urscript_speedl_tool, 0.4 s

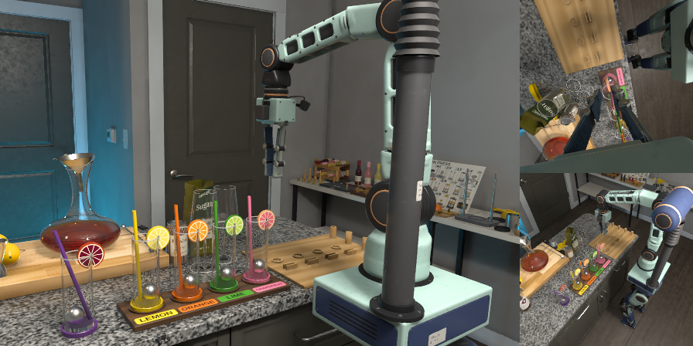R 39 171 1132, -1 100 0, 56 1 -83, 24. Base. Camera 1397, 0 16 99, 100 -2 0

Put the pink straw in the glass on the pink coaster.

halt
